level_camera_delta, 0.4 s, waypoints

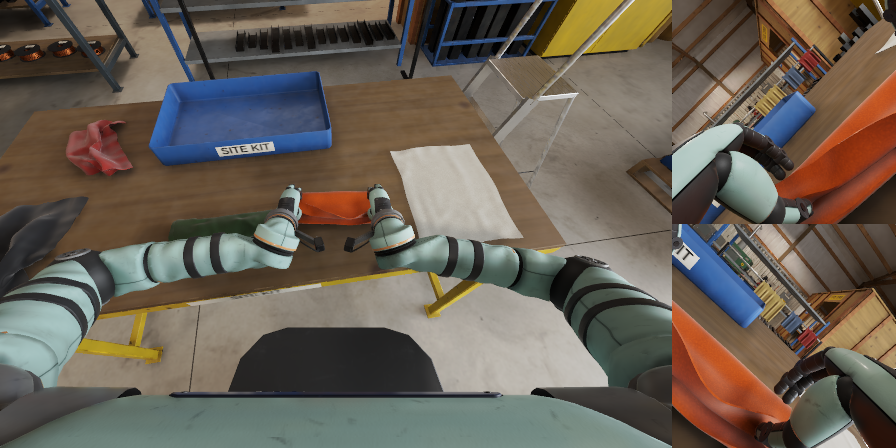R 88 520 366, -3 89 46, 2 -46 89, 31, tips 13 17 104, 18 61 105, 4 61 105. L -94 522 366, 3 89 45, 2 45 -89, 31, tips 13 -18 104, 17 -61 105, 4 -61 105. Base. Head 0 55. Camera 556, 0 86 52, 100 0 0

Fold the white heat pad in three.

R500500500499499500499t500500500i500499500m500500500 L500499499499500500499t500501500i500500500m500500500 B500500500
